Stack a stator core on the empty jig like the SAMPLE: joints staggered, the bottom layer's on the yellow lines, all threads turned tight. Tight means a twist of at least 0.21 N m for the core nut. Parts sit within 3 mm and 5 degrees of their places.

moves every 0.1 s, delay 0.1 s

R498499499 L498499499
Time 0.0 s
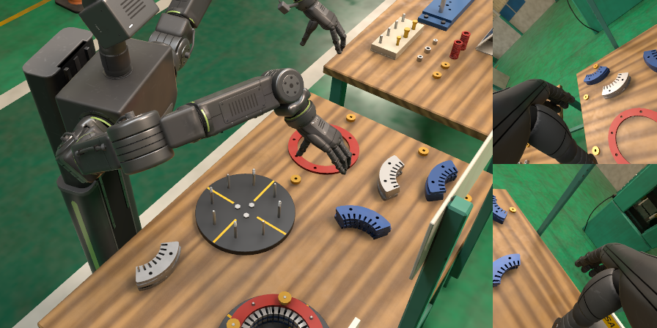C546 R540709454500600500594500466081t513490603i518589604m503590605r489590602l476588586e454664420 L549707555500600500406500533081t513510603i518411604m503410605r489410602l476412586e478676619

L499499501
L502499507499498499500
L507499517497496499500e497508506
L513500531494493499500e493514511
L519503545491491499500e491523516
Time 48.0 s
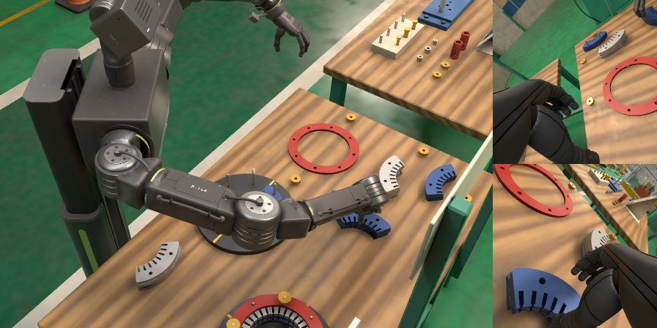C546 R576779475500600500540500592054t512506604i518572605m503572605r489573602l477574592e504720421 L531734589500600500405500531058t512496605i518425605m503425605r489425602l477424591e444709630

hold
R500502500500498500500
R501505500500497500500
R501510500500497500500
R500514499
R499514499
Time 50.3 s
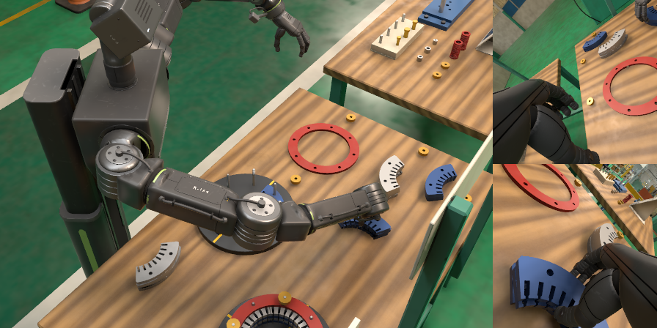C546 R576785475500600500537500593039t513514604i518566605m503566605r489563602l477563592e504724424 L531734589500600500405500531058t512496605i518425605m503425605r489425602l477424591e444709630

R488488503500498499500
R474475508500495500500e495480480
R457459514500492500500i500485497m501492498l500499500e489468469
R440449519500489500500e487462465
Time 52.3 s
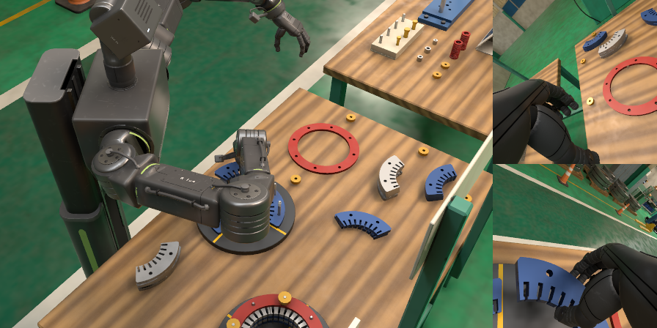C546 R495768504500600500484500599039t513513604i518565605m504565605r490563602l477561592e499701411 L531734589500600500405500531058t512496605i518425605m503425605r489425602l477424591e444709630

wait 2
R499500499
R499501499
R499503499
R499505500
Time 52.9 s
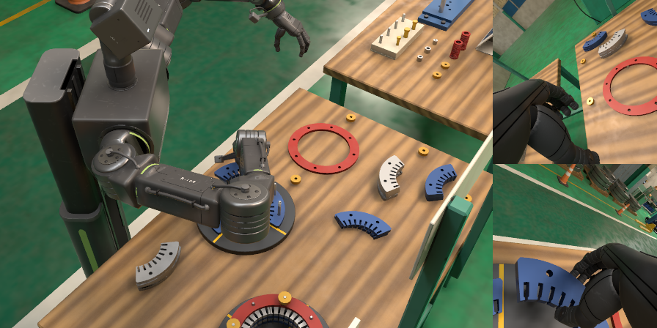C546 R495769504500600500484500599039t512513604i518565605m504565605r490563602l477561592e499701411 L531734589500600500405500531058t512496605i518425605m503425605r489425602l477424591e444709630

R499506500
R499506500
R499506499
R499506499
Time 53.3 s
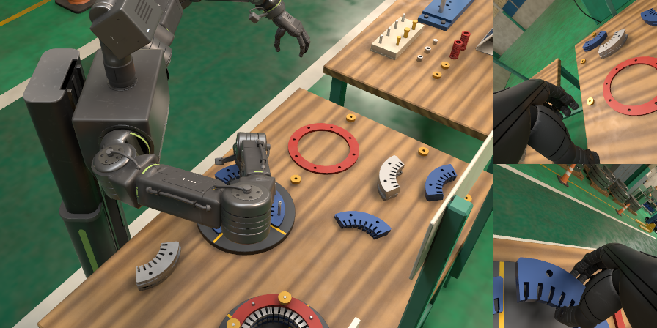C546 R495771505500600500484500599039t512513604i518565605m504565605r490563602l477561592e499702412 L531734589500600500405500531058t512496605i518425605m503425605r489425602l477424591e444709630

R499506499
R499506499
R498506499
R498506499
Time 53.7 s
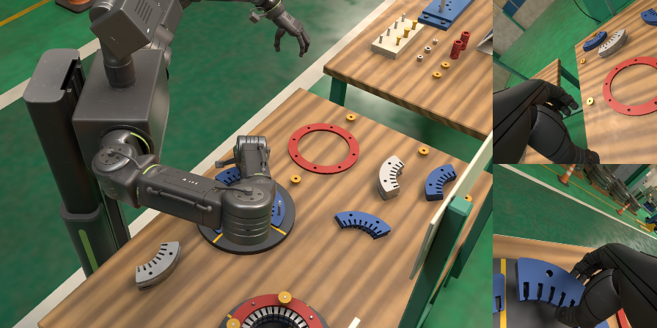C546 R495774505500600500484500599039t512513604i518565605m504565605r490563602l477561592e500704412 L531734589500600500405500531058t512496605i518425605m503425605r489425602l477424591e444709630

R498506499
R499506499
R499506499
R499506499t501527493r500495499
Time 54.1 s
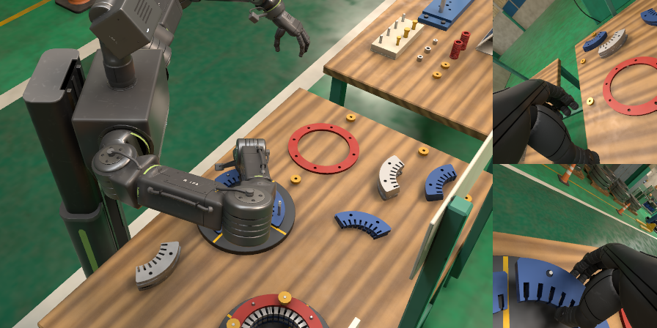C546 R495776504500600500484500599039t512513604i518565605m504565605r490563602l477561592e500705412 L531734589500600500405500531058t512496605i518425605m503425605r489425602l477424591e444709630

R499506499
R499506499
R499506499
R499506499
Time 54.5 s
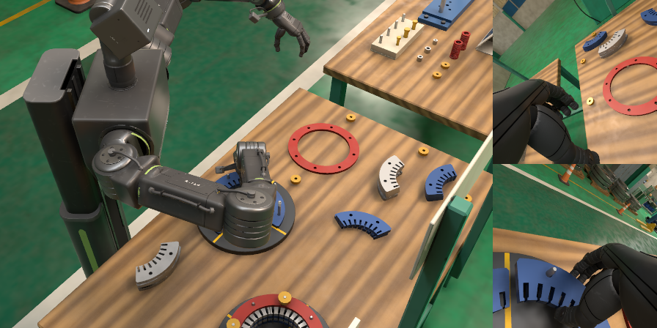C546 R495778505500600500484500599039t512513604i518565605m504565605r489563602l477561592e500707413 L531734589500600500405500531058t512496605i518425605m503425605r489425602l477424591e444709630

R499506500e502501504
R499506500
R499506500
R499506500
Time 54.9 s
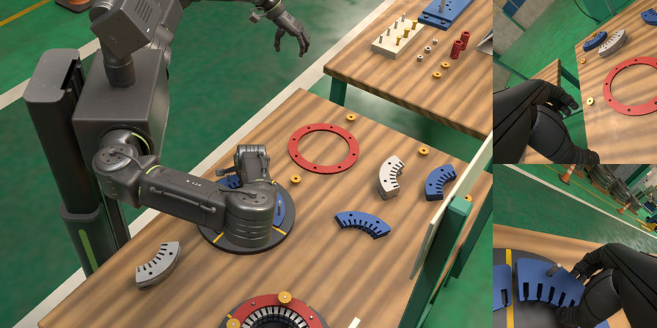C546 R495781505500600500484500599039t512513604i518565605m504565605r489563602l477561592e501708414 L531734589500600500405500531058t512496605i518425605m503425605r489425602l477424591e444709630

R499506499
R499506499
R499506499
R498506499
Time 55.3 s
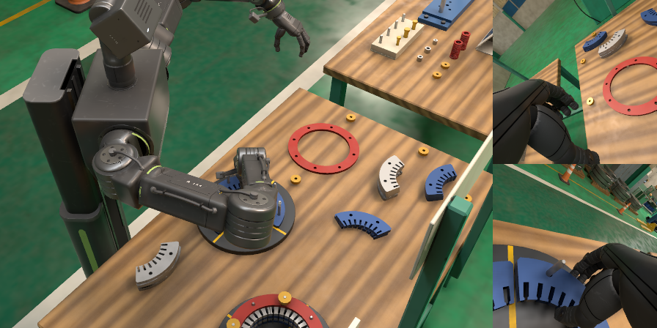C546 R495783505500600500484500599039t513513604i518565605m504565605r489563602l477561592e501709414 L531734589500600500405500531058t512496605i518425605m503425605r489425602l477424591e444709630

R499506499
R499506499
hold
hold
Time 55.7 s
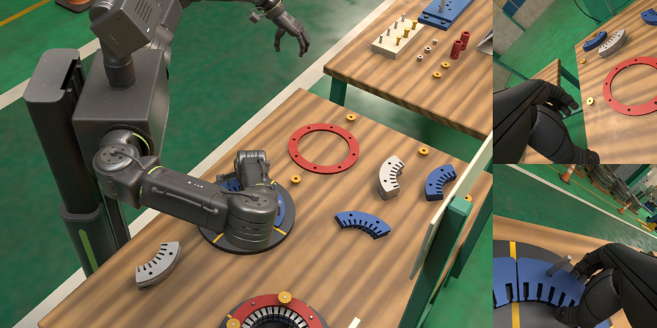C546 R495786505500600500484500599039t513513604i518565605m504565605r489563602l477561592e501711414 L531734589500600500405500531058t512496605i518425605m503425605r489425602l477424591e444709630

hold
hold
R498500500t500514498i500493499m500496500r500498500
Rt501500500i500499500m500499500r500499500
Rt500499500i500501500m500501500r500501500l500501500
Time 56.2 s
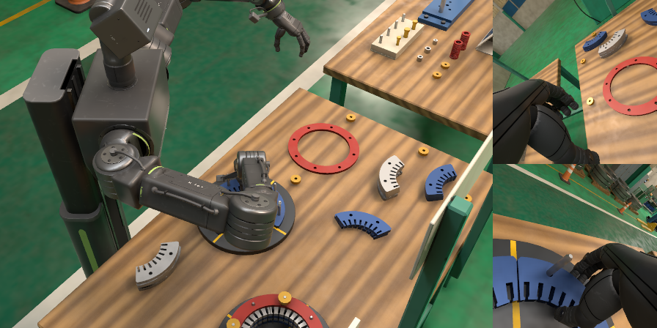C546 R495786505500600500484500599040t513513604i518565605m503565605r489563602l477561592e501712414 L531734589500600500405500531058t512496605i518425605m503425605r489425602l477424591e444709630

Rt500499500i500502500m500502500r500502500l500502500
Rt500499500i500503500m500503500r500503500l500503500
Rt500498500i500503500m500503500r500503500l500504500
Rt500493500i500506500m500508500r500508500l500511500
Rt500495500i500504500m500509500l500510500
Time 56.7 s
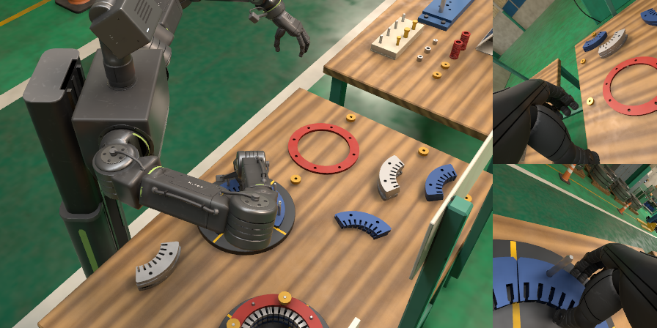C546 R495786505500600500484500599045t513510604i518568605m503567605r489566603l477564592e501712415 L531734589500600500405500531058t512496605i518425605m503425605r489425602l477424591e444709630

Rt500498500m500508500
Rm500505500
hold
hold
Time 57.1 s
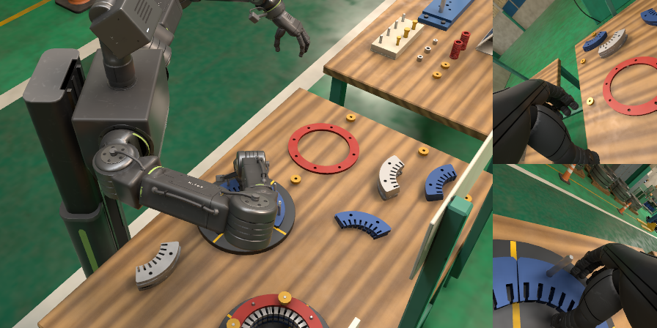C546 R495786505500600500484500599057t513506605i518572605m503578605r489573603l477574592e501712415 L531734589500600500405500531058t512496605i518425605m503425605r489425602l477424591e444709630

R499496499m500500499
R499489499m500499500
R499477499m500497500
R499464499m500495501
R500454499e494471492
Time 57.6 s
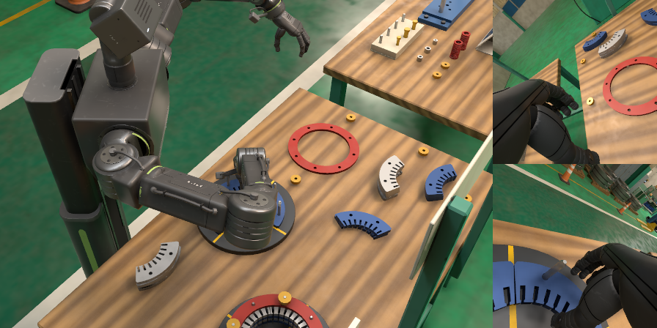C546 R495782505500600500484500599056t513506605i518572605m503576605r489573603l477574592e501710414 L531734589500600500405500531058t512496605i518425605m503425605r489425602l477424591e444709630

R500451498e493470494
R507458496500502500500
R518471492500504500500
R534484487500507500500
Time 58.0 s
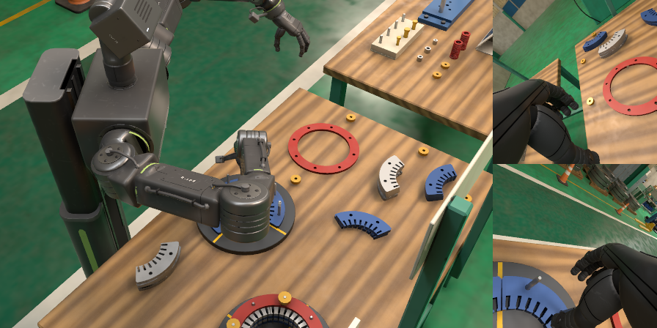C546 R497768504500600500485500599054t513506605i518572605m503572606r489573603l477574592e499701412 L531734589500600500405500531058t512496605i518425605m503425605r489425602l477424591e444708630

R551493481500509500500
R564497476501512500500
R571499473500513500500e495510490
R574499472500514500500e498510495
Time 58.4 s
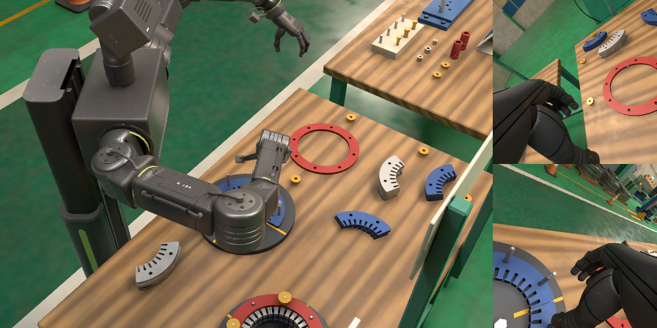C546 R513765498500600500496500600054t513506605i518572605m503572606r489573603l477574592e496702407 L531734589500600500405500531058t512496605i518425605m503425605r489425602l477424591e444708630

R575499472500514499500e501509500
R575499472500515499500e503510503
R575500472500515499500e506511508
R576505472500515499500e510512515
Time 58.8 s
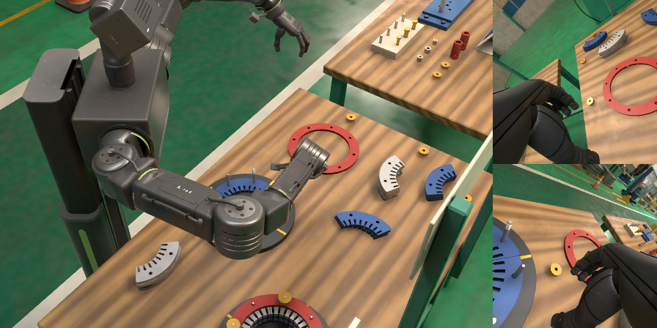C546 R537765490499600500512500599054t513506605i518572605m503572606r489573603l477574592e496705406 L531734589500600500405500531058t512496605i518425605m503425605r489425602l477424591e444709630

R576513472500515499500
R574526473499514499500
R569539474499513499500
R557543478499511498500
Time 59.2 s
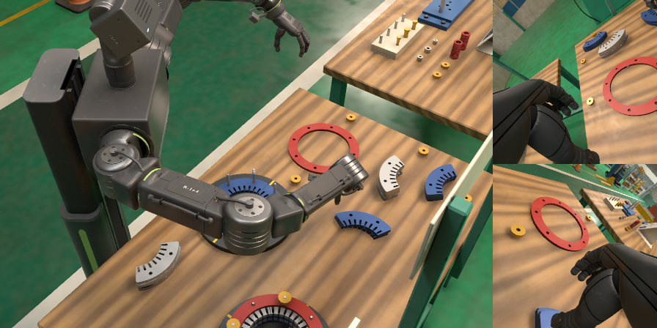C546 R562769481499600501527500596054t513506605i518572605m503572606r489573603l477574592e500711412 L531734589500600500405500531058t512496605i518425605m503425605r489425602l477424591e444709630

R541538484499509498500
R525526490
R512514495
hold
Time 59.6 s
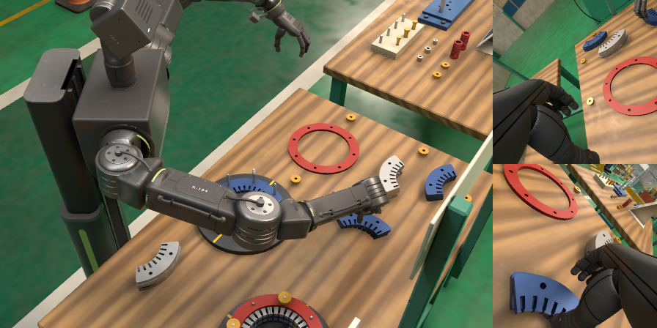C546 R575781476499600500536500593054t513506605i518572605m503572606r489573603l477574592e504721421 L531734589500600500405500531058t512496605i518425605m503425605r489425602l477424591e444709630

R501502499500501499500
hold
R499500499
hold
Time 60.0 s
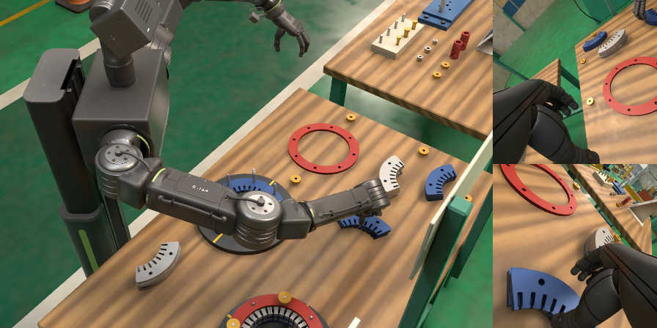C546 R576782476500600500536500593054t513506605i518572605m503572606r489573603l477574592e504722423 L531734589500600500405500531058t512496605i518425605m503425605r489425602l477424591e444709630

R500502498500498500500
R501505497500497500500
R501511498500497500500
R500515498
R499514498
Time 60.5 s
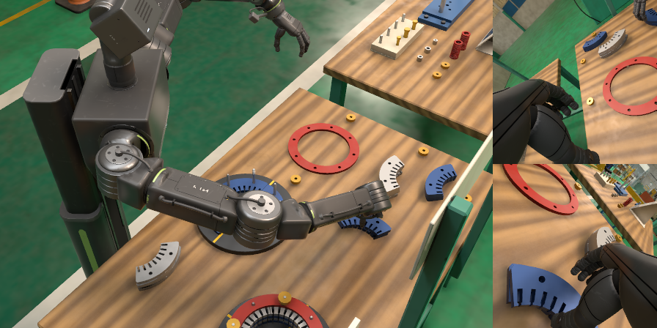C546 R577783475500600500534500594054t513506605i518572605m503572606r489573603l477574592e505723424 L531734589500600500405500531058t512496605i518425605m503425605r489425602l477424591e444709630

R498511499
R498506499
hold
hold
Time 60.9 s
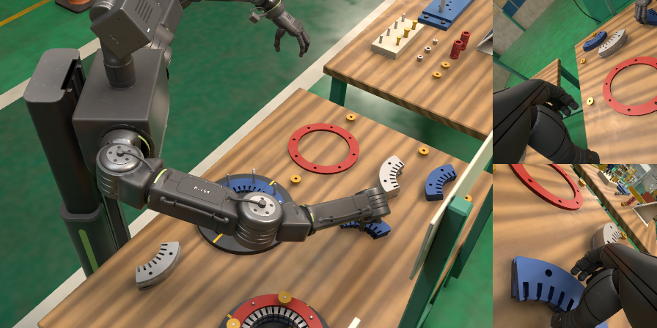C546 R577788475500600500534500594054t513506605i518572605m503572606r489573603l477574592e505726425 L531734589500600500405500531058t512496605i518425605m503425605r489425602l477424591e444709630

hold
Rt500503500i500497500m500497500r500498500l500497500
Rt500505500i500495500m500495500r500495500l500495500
Rt500505500i500495500m500495500l500495500
Rt500505500i500495500m500495500r500495500l500495500
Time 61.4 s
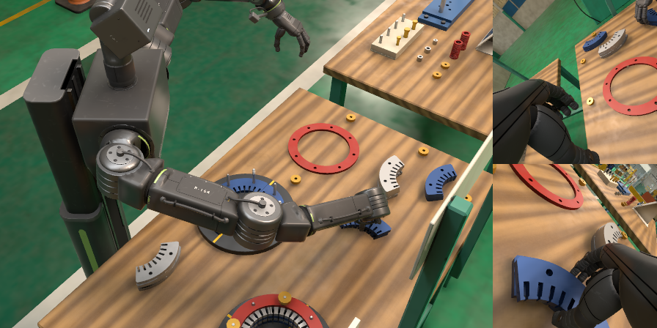C546 R577788475500600500534500594047t513509605i518568605m503569606r489570603l477570592e504726425 L531734589500600500405500531058t512496605i518425605m503425605r489425602l477424591e444709630

Rt500504500i500495500m500494500r500495500l500495500
Rt500504500i499500500m500494500r500495500l500495500
Rt500509499i500496499m500498499r500495500
Rt501520496i500491498m500496498
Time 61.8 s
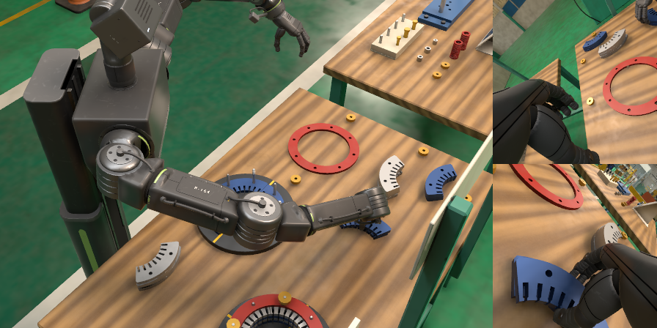C546 R577788475500600500534500594042t513511605i517566605m503565606r489564603l477564592e505726425 L531734589500600500405500531058t512496605i518425605m503425605r489425602l477424591e444709630

R499498499t502528493i500486498m500494498r501496499
R496492500500504500500m500493498r501495499e500491494
R493482501500509500500t502527493i499484497m500491498l500497500e497480484
R487465501500518500500t501527493
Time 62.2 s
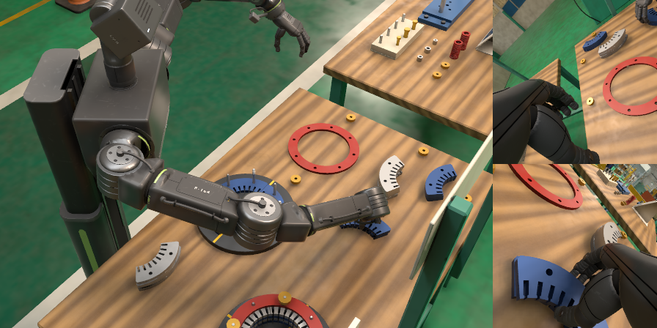C546 R577787475500600500535500594039t514514604i518565605m503565605r490563603l477563592e504726425 L531734589500600500405500531058t512496605i518425605m503425605r489425602l477424591e444709630

R480452501500528500500
R473446503500536500500
R468450504501542500500
R465464505502544501500e486439489
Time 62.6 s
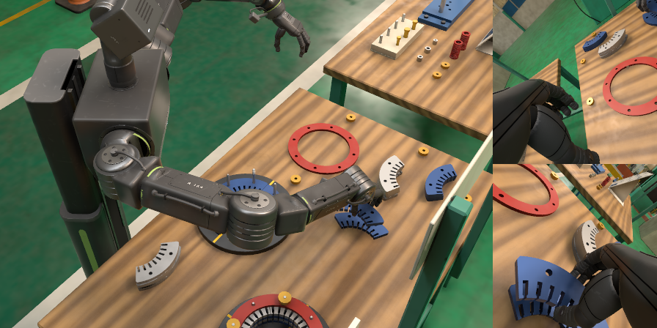C546 R571773476501600498562501578039t514513605i517565605m503565605r490562603l477560592e502711415 L531734589500600500405500531058t512496605i518425605m503425605r489425602l477424591e444709630

R465478505502546501500e489461494
R466490505502546500500
R468495505501547499500
R469496505501547499500
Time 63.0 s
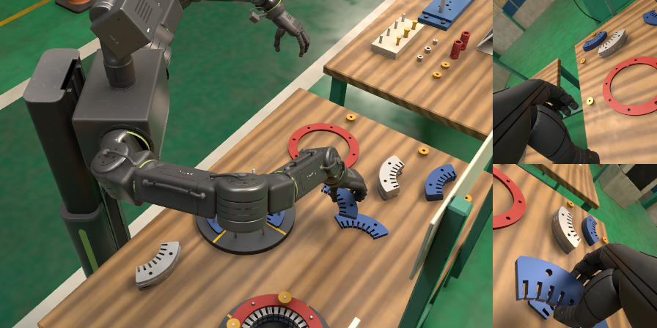C546 R560767477499600499592501539039t514513605i517565605m503565605r490562602l477560592e497694412 L531734589500600500405500531058t512496605i518425605m503425605r489425602l477424591e444709630

R469496506501547499500e509495521
R469497506500547499500t499528492i500485497m501492498e511490529
R469498506500546500500e511483538
R470499505500544500500e509477544
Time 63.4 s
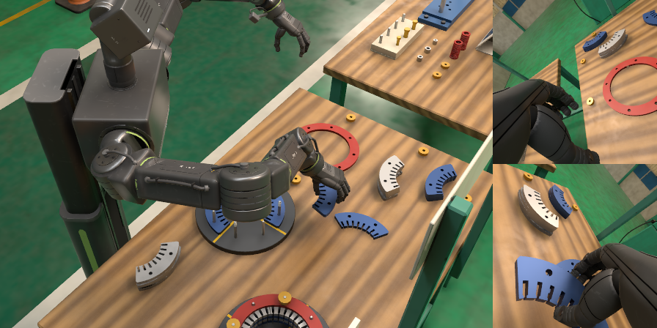C546 R550766479500600500599500488039t513513604i517565605m503565605r490562603l477560592e499692416 L531734589500600500405500531058t512496605i518425605m503425605r489425602l477424591e444709630

R472498504500540500500e506475547
R478498502499532500500e503478539
R484498501499523501500e502486530
R490499500500513501500e501492518
